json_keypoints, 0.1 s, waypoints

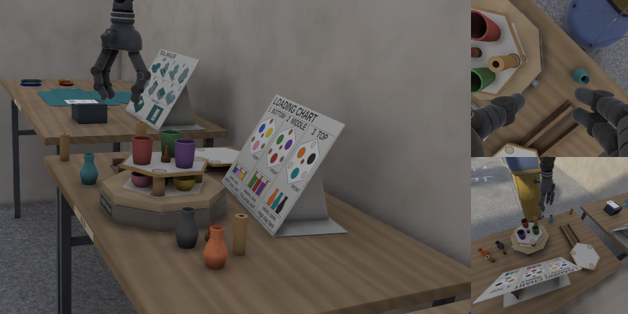R 561 -50 266, 0 0 -100, -63 77 0, 63, tips 0 -44 176, 15 42 178, -15 42 178. Base. Camera 151 -1544 507, 44 86 -25, 90 -44 7
{"arm": {"points": [561.9, -49.7, 386.4, 587.6, -82.4, 266.4, 535.1, -18.2, 266.4], "thumb": [0.0, -43.6, 176.4], "index": [15.2, 41.9, 177.7], "middle": [-15.2, 41.8, 178.3]}, "base": [0.0, 0.0, 0.000]}

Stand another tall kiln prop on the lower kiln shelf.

{"arm": {"points": [547.4, 0.8, 376.2, 573.2, -31.1, 256.0, 519.9, 32.6, 256.3], "thumb": [0.0, -43.6, 176.7], "index": [15.2, 41.7, 178.0], "middle": [-15.2, 42.1, 178.2]}, "base": [0.0, -0.6, 0.000]}
